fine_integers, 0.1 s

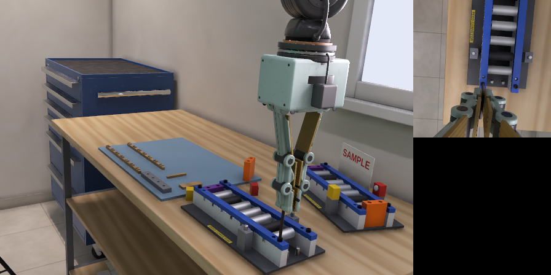R 918 -496 143, 0 -1 -100, 100 -8 0, 4. Base. Camera 421 -951 429, 55 79 -27, 83 -56 6
91833,-49562,14287,23022,21330,-86,360,0,0,0

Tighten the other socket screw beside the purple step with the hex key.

91847,-49620,14740,22832,21519,-86,0,5,7,-1
